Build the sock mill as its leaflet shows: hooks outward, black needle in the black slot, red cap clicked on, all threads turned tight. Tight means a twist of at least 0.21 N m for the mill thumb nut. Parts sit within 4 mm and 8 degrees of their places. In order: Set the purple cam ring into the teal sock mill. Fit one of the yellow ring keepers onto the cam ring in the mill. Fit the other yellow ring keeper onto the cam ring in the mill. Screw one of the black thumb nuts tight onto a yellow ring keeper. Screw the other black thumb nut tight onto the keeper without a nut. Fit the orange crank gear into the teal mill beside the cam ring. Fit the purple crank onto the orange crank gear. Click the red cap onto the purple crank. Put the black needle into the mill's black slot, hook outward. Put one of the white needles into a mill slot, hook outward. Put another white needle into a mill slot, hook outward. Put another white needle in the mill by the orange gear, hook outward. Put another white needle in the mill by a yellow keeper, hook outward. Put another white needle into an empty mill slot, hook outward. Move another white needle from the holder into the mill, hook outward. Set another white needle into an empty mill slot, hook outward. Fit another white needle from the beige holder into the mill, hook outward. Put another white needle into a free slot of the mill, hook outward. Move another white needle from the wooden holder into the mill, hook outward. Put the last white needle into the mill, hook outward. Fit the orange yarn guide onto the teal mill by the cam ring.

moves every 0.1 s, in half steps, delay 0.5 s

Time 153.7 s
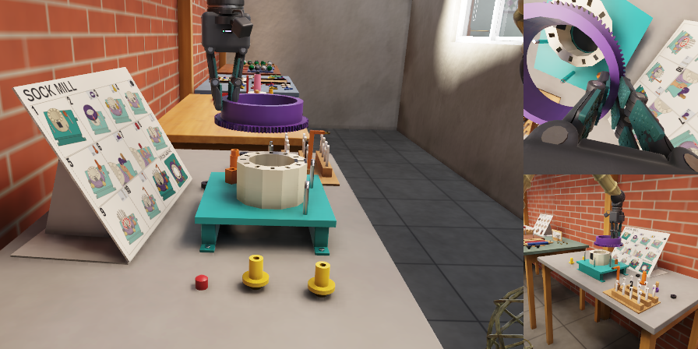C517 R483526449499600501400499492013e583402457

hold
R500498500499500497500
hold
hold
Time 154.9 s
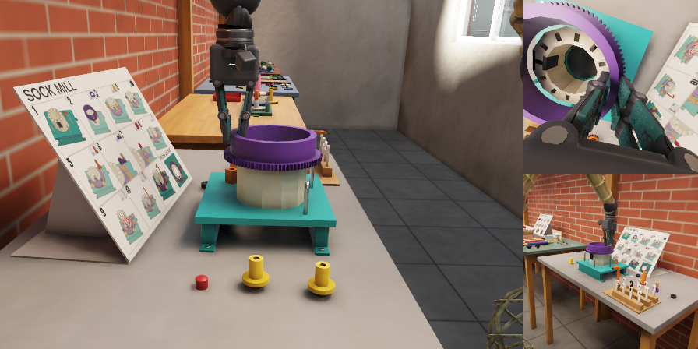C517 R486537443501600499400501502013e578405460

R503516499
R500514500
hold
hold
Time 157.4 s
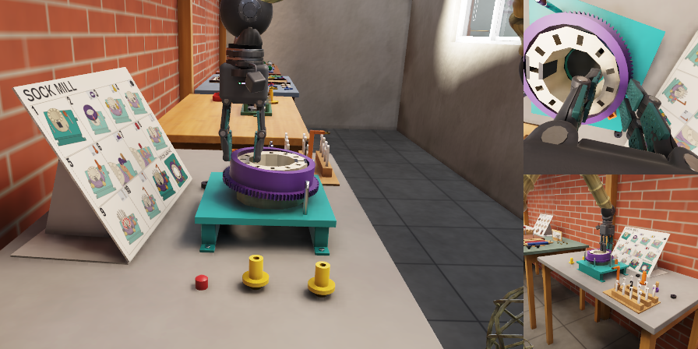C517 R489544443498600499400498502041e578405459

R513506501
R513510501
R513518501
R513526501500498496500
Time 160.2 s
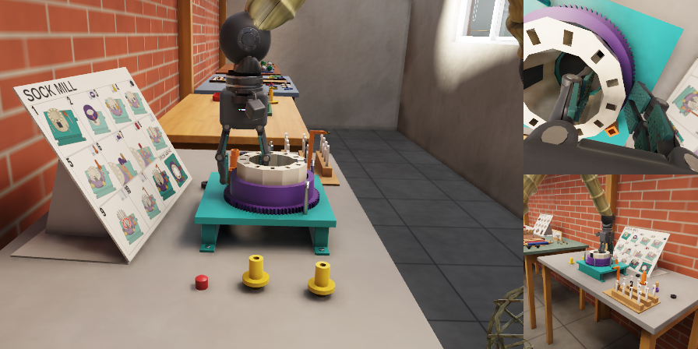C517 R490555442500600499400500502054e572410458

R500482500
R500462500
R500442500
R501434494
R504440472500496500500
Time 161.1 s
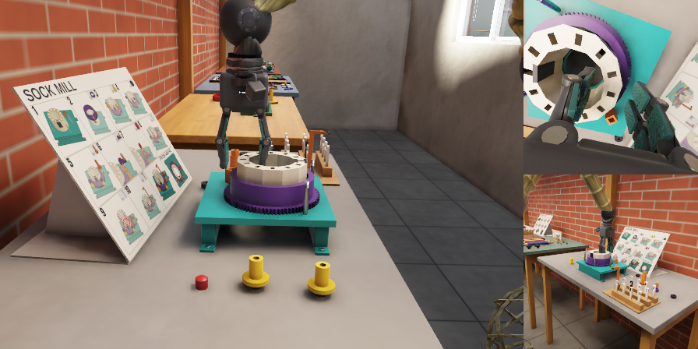C517 R490544442500600499400500502054e577405458

R516522392498480499500e474522490
R515530393498482499500e468528487
R514538398498482499500e462534485
R512548401499482502500e453542489
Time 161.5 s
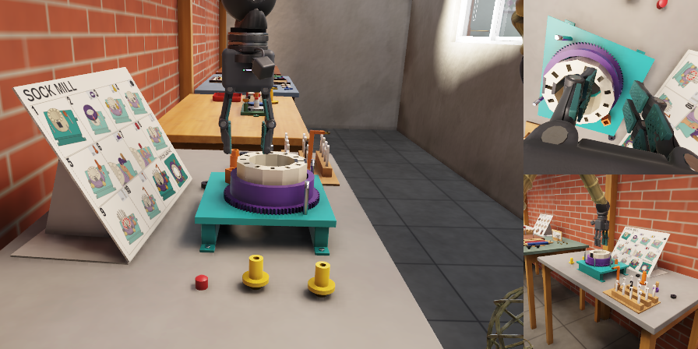C517 R492538426500600500400500492048e580404457

R512556410499484502497e447548493
R508560429498488499500e449550492
R507560451498492499500e462544483
R505552471e473532482
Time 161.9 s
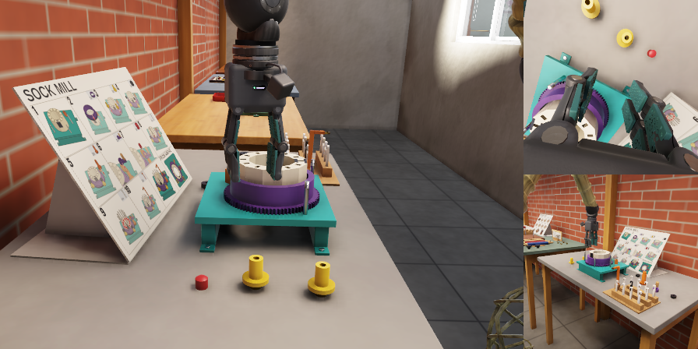C517 R495544403501600500403501478048e573410453

R502538488499498502500e479524497
R502522497
hold
R500498500
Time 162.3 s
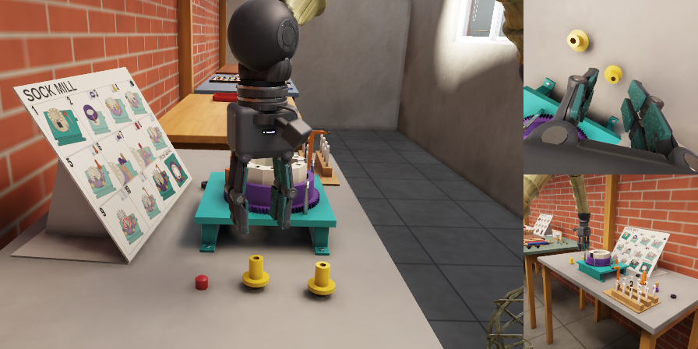C517 R497556387501600500405501469045e563420450

hold
R500504500500500500496
R500522500
R500540500498500499491
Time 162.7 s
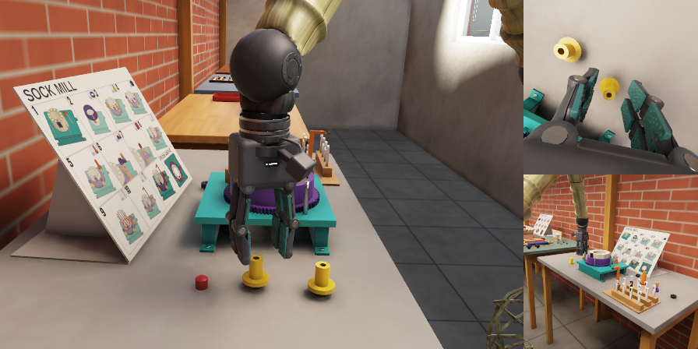C517 R498562386500600500405500468045e561424449

R498544499e471528506
R500538500e470528517
R500522500e480518514
Re494506506
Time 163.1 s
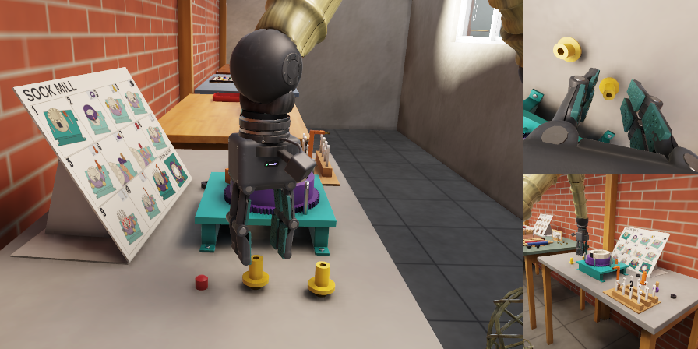C517 R498564386500600500405500468041e560425449

hold
R502500501500500500475
hold
R500500500
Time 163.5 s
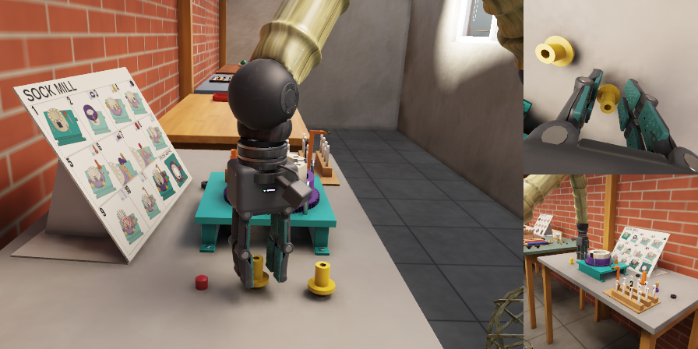C517 R497572386501600499405501468034e555430451

hold
hold
hold
R500494500
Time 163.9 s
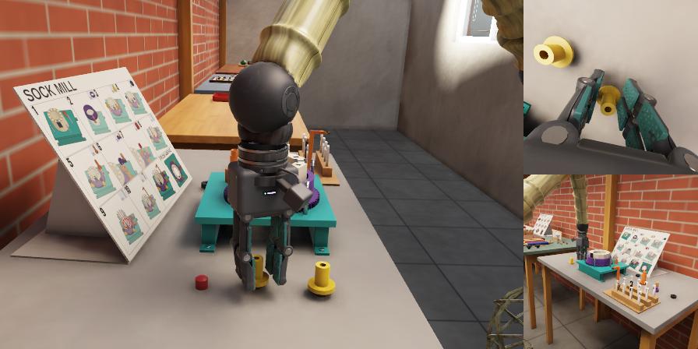C517 R498571386501600499405500468018e555430451

R501486503
R508462514
R519438527
R530422545e539440552
R536420557e543436566
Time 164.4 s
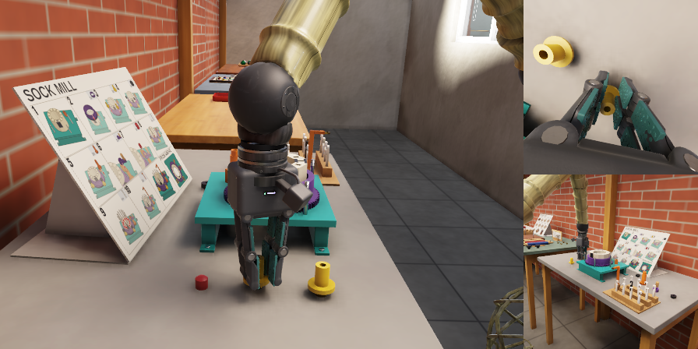C517 R497571386501600499405500468018e555430451

R540424567e548436569
R544428569e553440569
R547432571501498498500e555444573
R546438572e554450570
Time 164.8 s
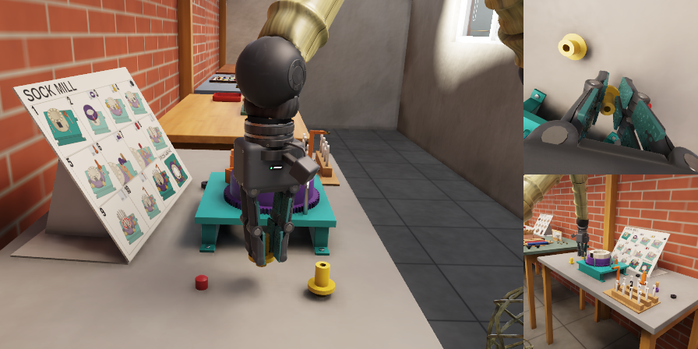C517 R501560391500600499405500468018e561420457

R542454568e548460562
R535474559e536472550
R523502536
R511520518
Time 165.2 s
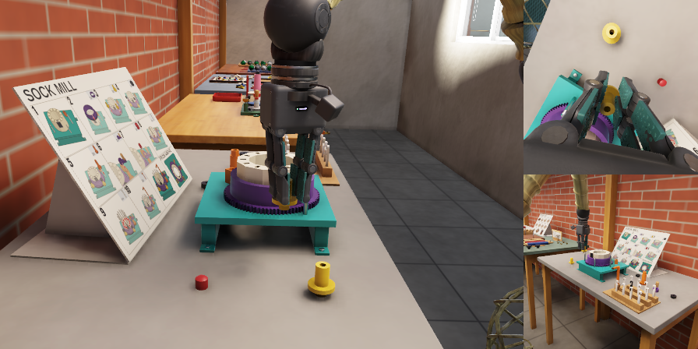C517 R510544406500600498405499467018e572407472

R502520504
R500508500
hold
hold
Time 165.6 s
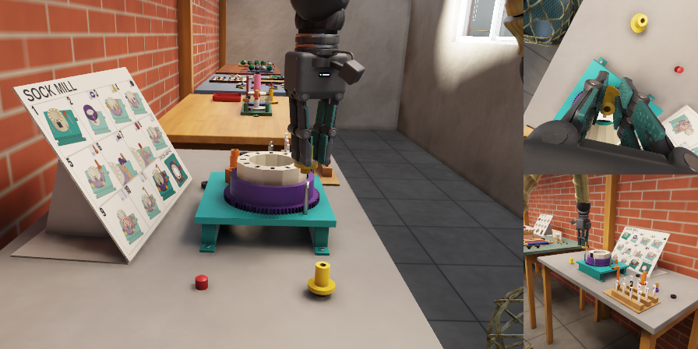C517 R517538418500600498406500467018e580401483

R500504500
R500510500
R502512501
R502512501
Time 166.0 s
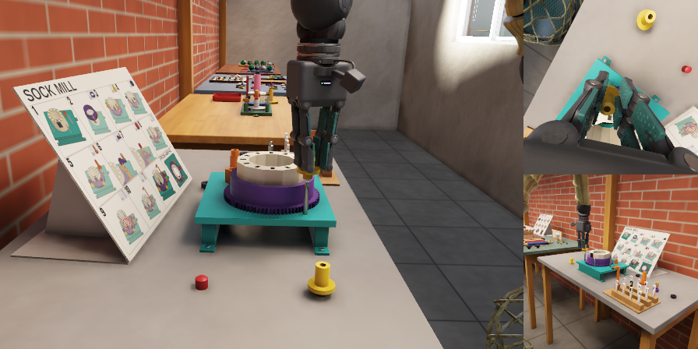C517 R518540418501600499406500467018e579401482

R500518500
R500528500
R500538500
R500546500e472522489
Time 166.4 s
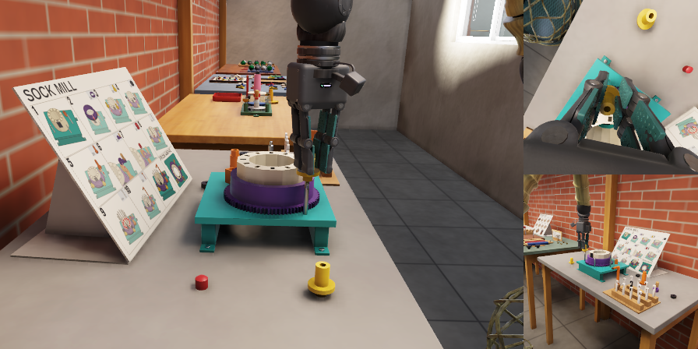C517 R518542418501600499406500467018e579402481

R500560500
R500544500
R503524499
R501512498
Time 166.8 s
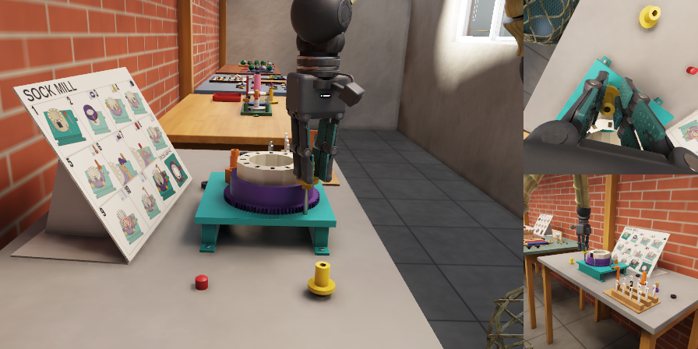C517 R518546419500600500406500467018e577403479

R500506500
hold
hold
hold
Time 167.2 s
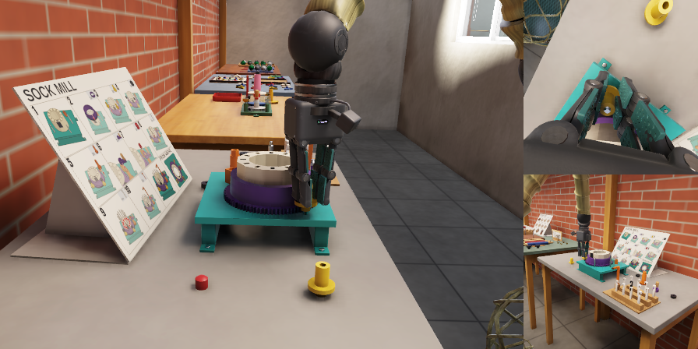C517 R518556418501600499406500467018e572407476

R500500500500500500510
R500500500500500500508
hold
hold
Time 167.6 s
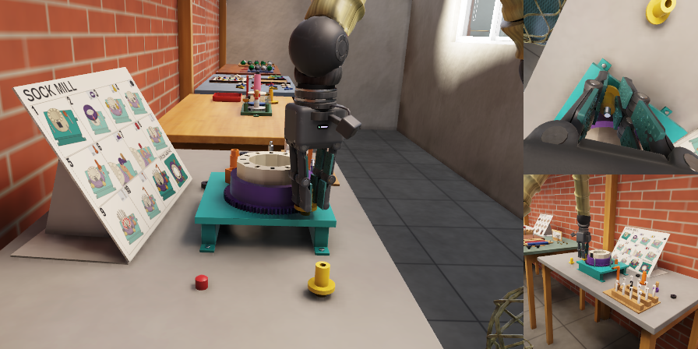C517 R518557419501600499406500467018e571408476

hold
hold
R501486498
R501472498
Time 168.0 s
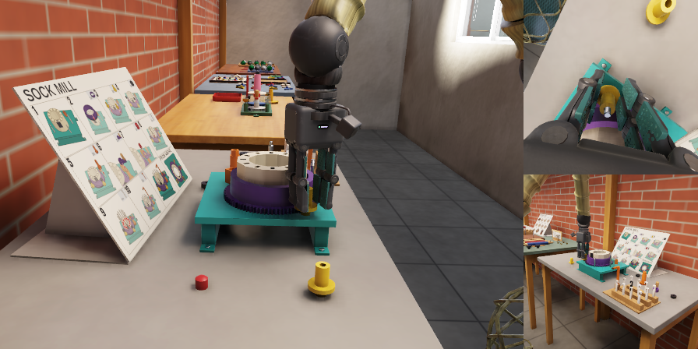C517 R518557419501600499406500467026e571408476

R500460500
R500454496500498500505e518486522
R502460471500490500500
R507472444500482500509
R508496417500472500500
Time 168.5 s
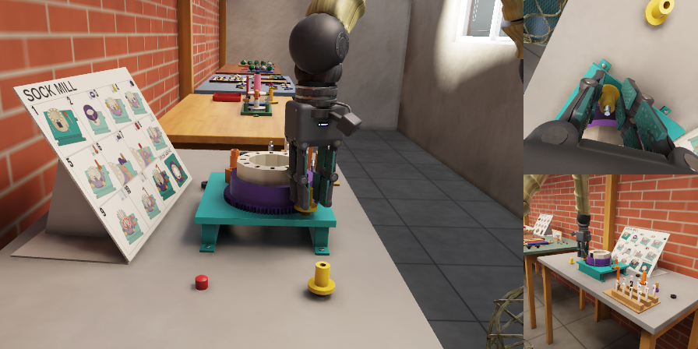C517 R518554418501600499406500467026e573406477

R510518402500466500506e470528448
R510536402500466500500e461538443
R509544408500468500500e461542439
R510548423499472502500e465540443
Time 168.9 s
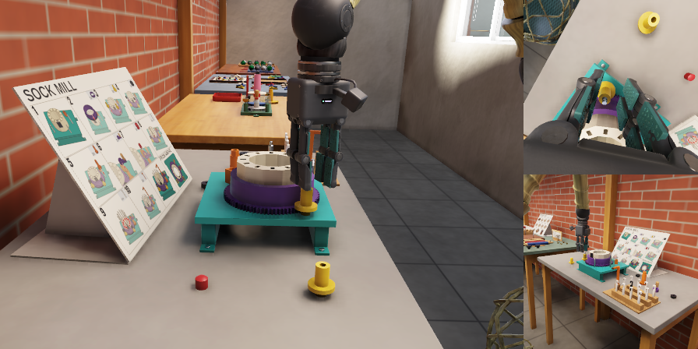C517 R518546413501600499408500460040e576404477

R508546438499478502500
R503540463497486501500
R502534480498494499500
R502520492
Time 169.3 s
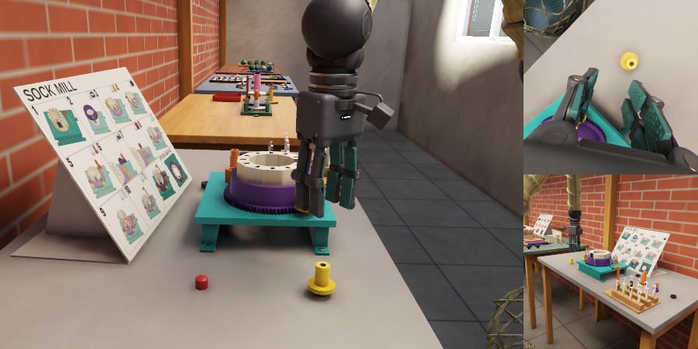C517 R520552392501600500421501439046e569411465

hold
hold
R499498502
hold
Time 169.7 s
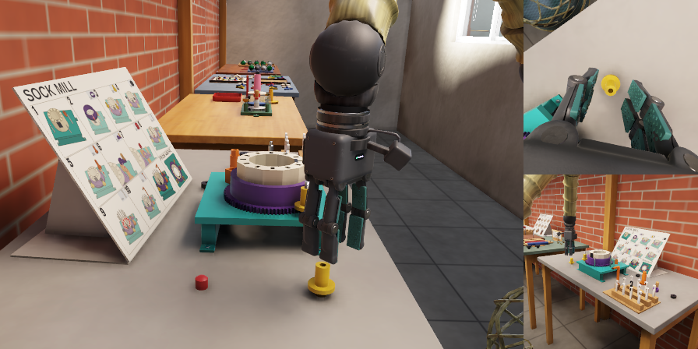C517 R521561383501600499428500431046e564418457

hold
R500522500500498500496
R500544500499498502488
R498548499e483524481
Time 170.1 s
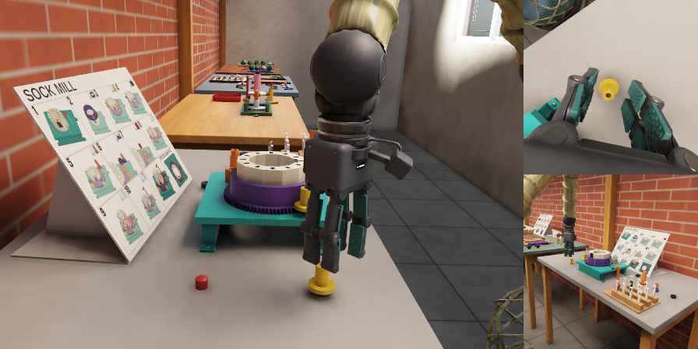C517 R522561382501600499428500431046e563418456

R500536500
R502520501
hold
R500500500
